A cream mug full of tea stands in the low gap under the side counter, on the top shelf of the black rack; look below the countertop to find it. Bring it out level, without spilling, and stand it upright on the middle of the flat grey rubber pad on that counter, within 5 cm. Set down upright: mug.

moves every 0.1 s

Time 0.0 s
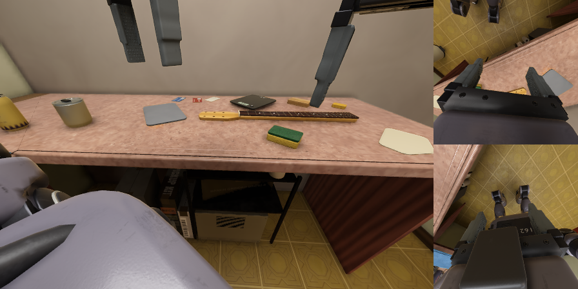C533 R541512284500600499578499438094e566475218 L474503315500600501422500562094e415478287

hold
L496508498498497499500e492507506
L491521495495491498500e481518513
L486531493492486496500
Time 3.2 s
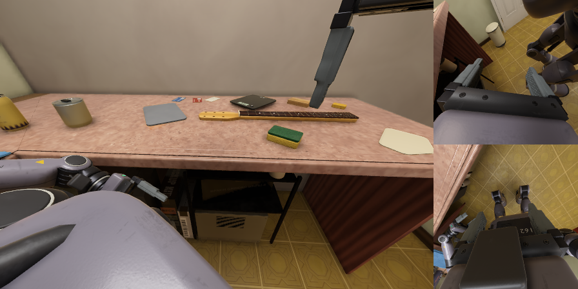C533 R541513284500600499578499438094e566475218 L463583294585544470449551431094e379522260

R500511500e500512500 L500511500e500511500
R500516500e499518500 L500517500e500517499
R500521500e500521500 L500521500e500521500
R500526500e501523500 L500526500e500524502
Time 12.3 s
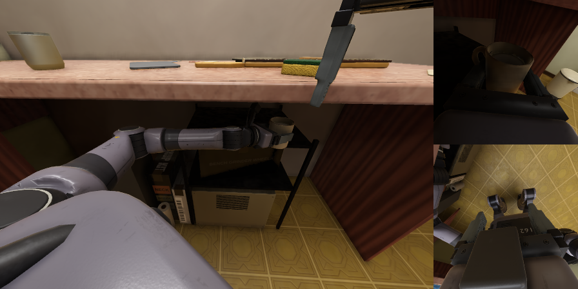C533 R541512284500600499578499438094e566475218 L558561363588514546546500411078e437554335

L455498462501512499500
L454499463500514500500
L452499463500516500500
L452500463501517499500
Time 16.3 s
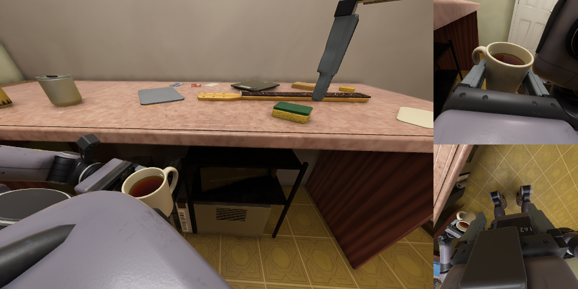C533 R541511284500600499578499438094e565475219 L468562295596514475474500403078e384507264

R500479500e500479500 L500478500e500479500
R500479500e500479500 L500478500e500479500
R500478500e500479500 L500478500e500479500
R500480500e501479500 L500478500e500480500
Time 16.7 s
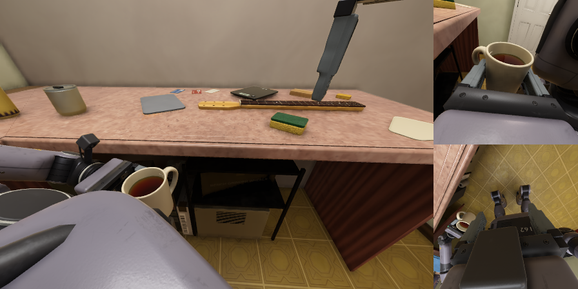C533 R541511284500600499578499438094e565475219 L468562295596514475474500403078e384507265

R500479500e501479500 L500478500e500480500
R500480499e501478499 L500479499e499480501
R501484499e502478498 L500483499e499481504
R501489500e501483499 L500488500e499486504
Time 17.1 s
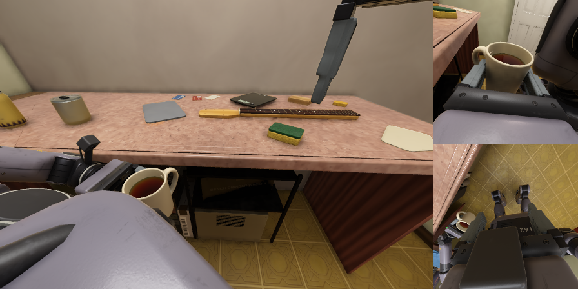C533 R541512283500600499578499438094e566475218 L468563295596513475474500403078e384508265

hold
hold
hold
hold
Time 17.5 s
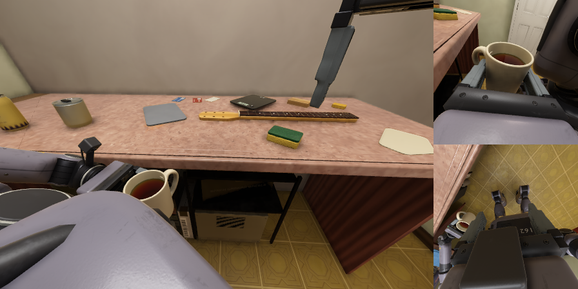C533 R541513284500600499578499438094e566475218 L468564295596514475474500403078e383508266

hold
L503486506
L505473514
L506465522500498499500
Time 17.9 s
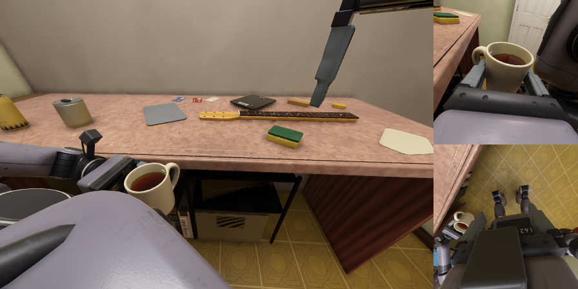C533 R541512284500600499578499438094e566475218 L469559298596514474474500403078e384507265

L505462530500495499500
L503462537500492499500
L500464543500489499500
L495470549500486499500
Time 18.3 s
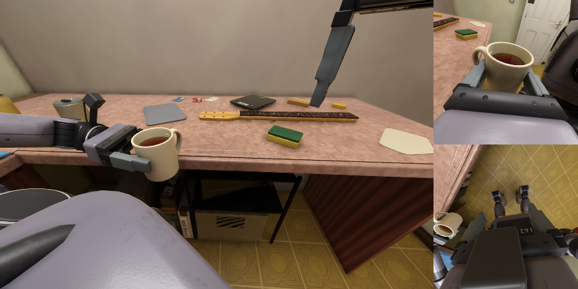C533 R541512284500600499578499438094e566475218 L470544313598514484484500401078e384506264

L491475553500484499500e501497506
L488482554500482499500e502497507
L487488554500481499500
L485493553500480499500
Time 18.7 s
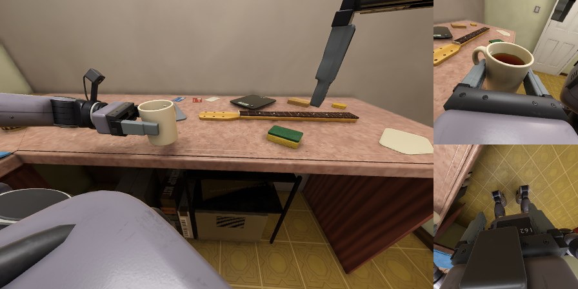C533 R541512284500600499578499438094e566475218 L466537335599513509509500400078e385505267

L483496553500480500500
L482498553500480500500
L481500553500481500500
L480502554500480500500e500505518
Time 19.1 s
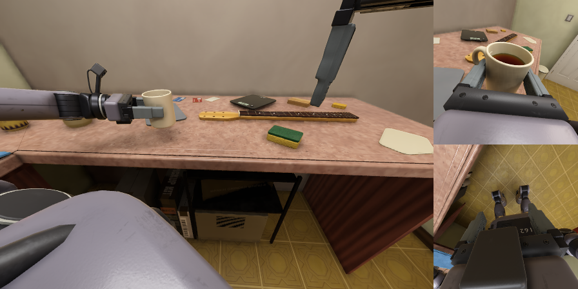C533 R541512284500600499578499438094e566475218 L459536357593514535536499407078e384507272

L480503556501480500500
L480504556501481500500
L479505556500482500500
L478505556500483500500
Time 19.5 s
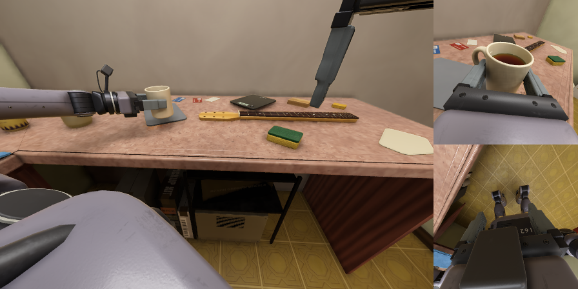C533 R541513284500600499578499438094e566475218 L451538380580513559559499419078e384511281

L479506554500485500500
L481506551501487500500
L483507546501490501500
L485506539501493501500
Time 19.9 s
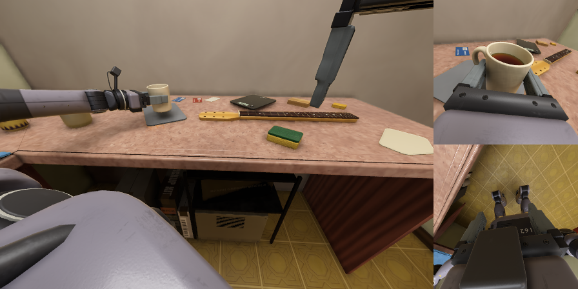C533 R541513284500600499578499438094e566475218 L443541401568513572573499431078e386517293

L487506533500495500500
L490505526501497500500
L492504520501498501500
L495501511
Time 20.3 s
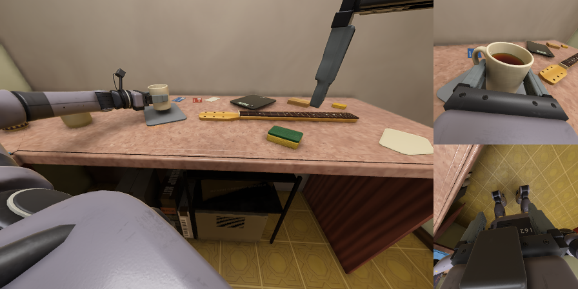C533 R541513284500600499578499438094e566475218 L439543413564514575576499435078e389521301

hold
hold
hold
hold
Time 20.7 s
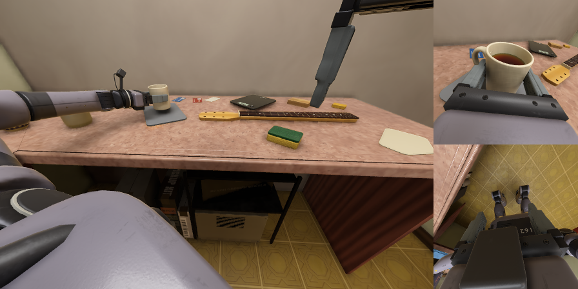C533 R541513284500600499578499438094e566475218 L438544414564514576576500436078e390522302

hold
L501498499
L501497499
hold
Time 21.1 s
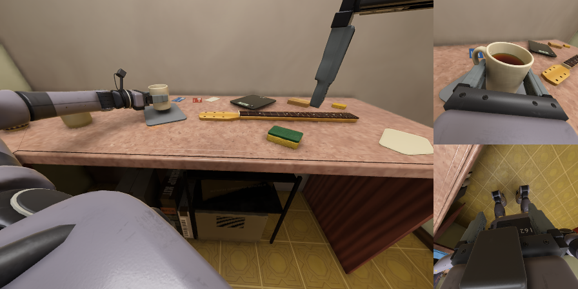C533 R541513284500600499578499438094e566475218 L439543414564514576576500435078e390522302

hold
hold
L500500500
L500502500
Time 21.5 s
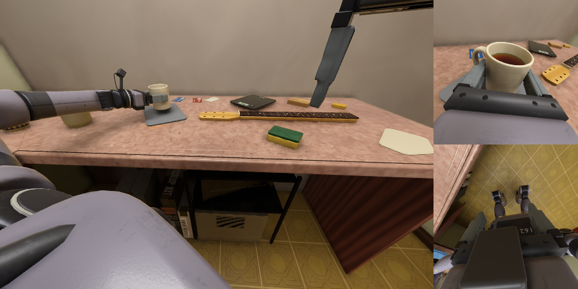C533 R541513284500600499578499438094e566475218 L438543414564514576576500435078e390522302

L500504500
L500504500
L500504499
L500504499
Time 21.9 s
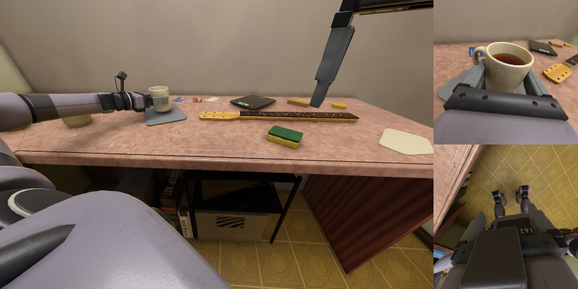C533 R541513284500600499578499438094e566475218 L438546414564514576576500435078e389523302

L500504499
L500504500
L500504500
L500505500
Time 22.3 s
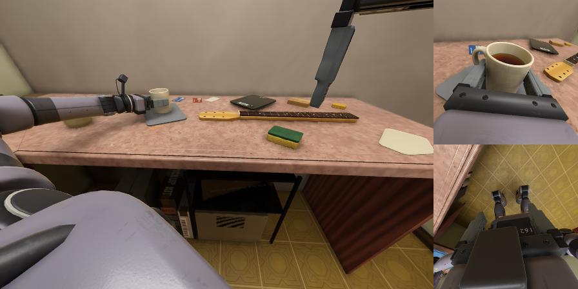C533 R541513284500600499578499438094e566475218 L439548414564514576576500435078e389524303

L500506500
L500499500
hold
hold
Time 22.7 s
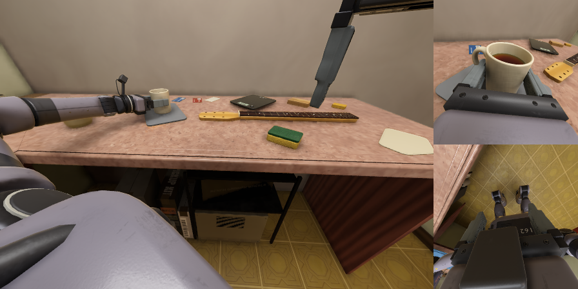C533 R541513284500600499578499438094e566475218 L439548414564514576576500435078e389524303

hold
hold
hold
L500499499500500500516
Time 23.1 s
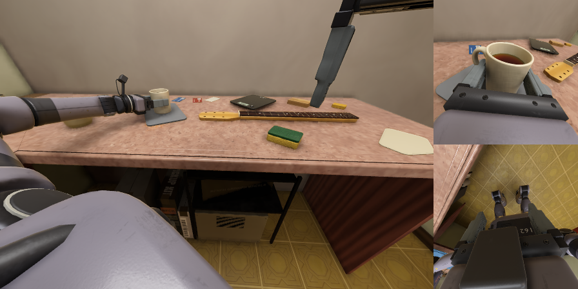C533 R541513284500600499578499438094e566475218 L439548414564514576576500435078e389524303

hold
hold
hold
hold
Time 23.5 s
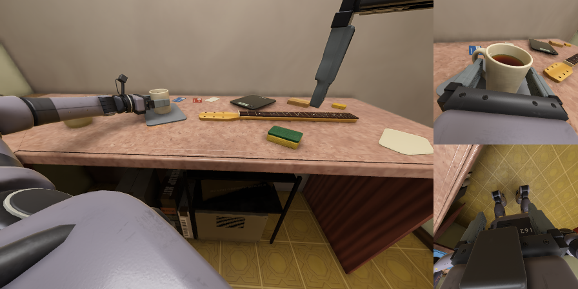C533 R541513284500600499578499438094e566475218 L438547414564513576576500435094e389524303

L495502494
L488500487
L481497479
L476497473
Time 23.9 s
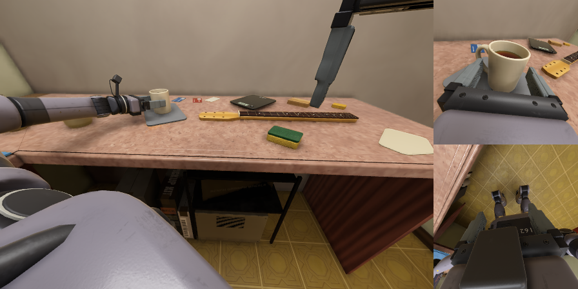C533 R541513284500600499578499438094e566475218 L434547409564514576576500435094e387522298

L471495467
L468492463
L472490466
L477491473e497485474
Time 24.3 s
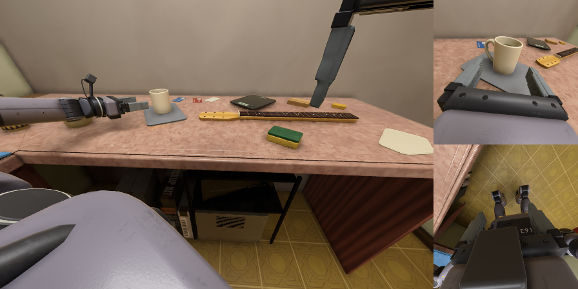C533 R541513284500600499578499438094e566475219 L422544395564513576577500436094e383516283

L487495485e500490486
L495498494
hold
hold
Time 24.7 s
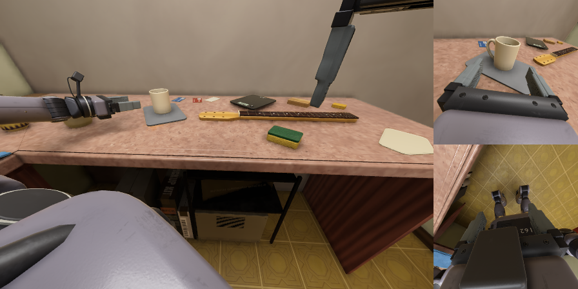C533 R541512284500600499578499438094e566475218 L419543390564514576576500435094e383513279

hold
hold
L500501501
L500501502
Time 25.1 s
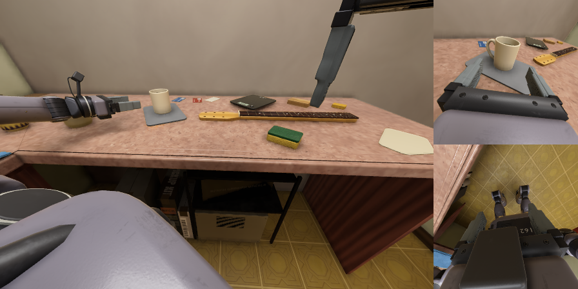C533 R541512284500600499578499438094e566475218 L419543390564514576576500435094e383513280

L500501501
hold
hold
hold
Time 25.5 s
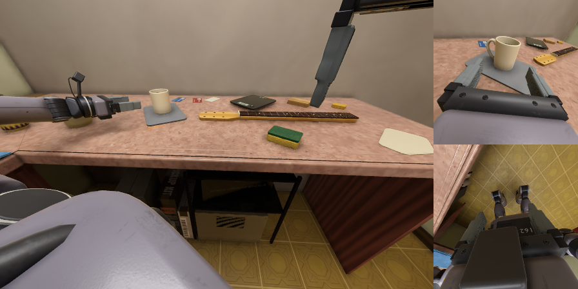C533 R541512284500600499578499438094e566475218 L419543391564514575576500435094e383513280

hold
hold
hold
hold
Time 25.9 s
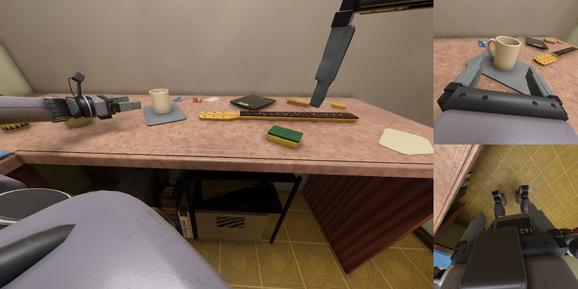C533 R541512284500600499578499438094e566475218 L419543391564514575576500435094e383513280

hold
hold
hold
hold
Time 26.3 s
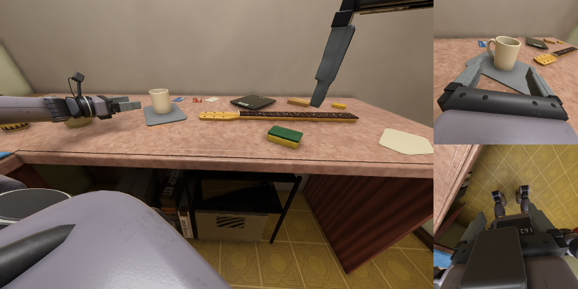C533 R541512284500600499578499438094e566475218 L419543391564514576576500435094e383513280

hold
hold
hold
hold
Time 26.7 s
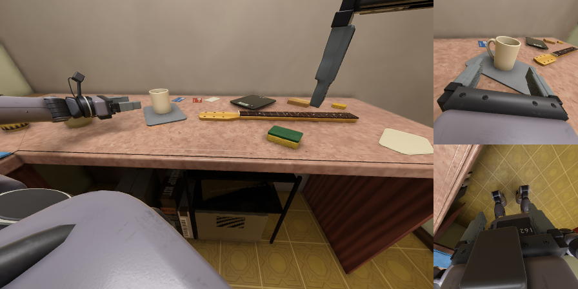C533 R541512284500600499578499438094e566475218 L419543391564514576576500435094e383513280

done
